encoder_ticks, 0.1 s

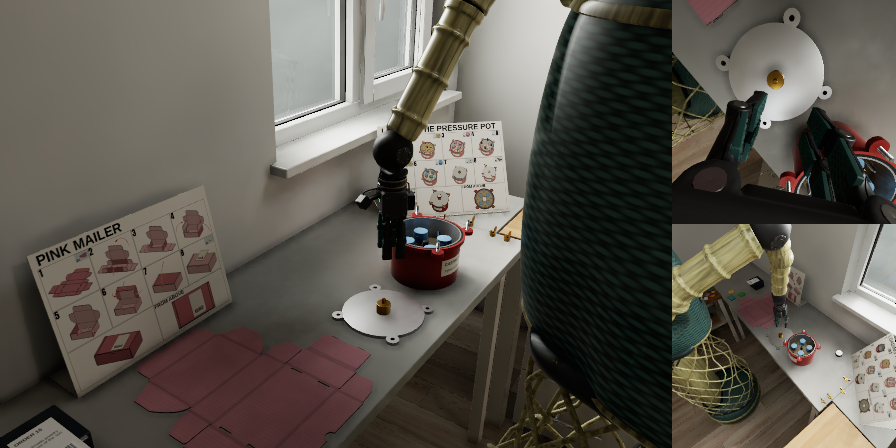R joints 117 5 32 114 -76 -32 22, 596 1 172, -1 -2 -100, 89 -45 0, 48. Torso joints 837. Base. Camera -343 756 810, 76 -49 -44, -54 -84 0
3377,2100,2407,3341,1182,1684,2303,48,837,0,0,2048

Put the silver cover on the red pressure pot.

3342,2058,2400,3318,1145,1714,2359,48,838,0,0,2048
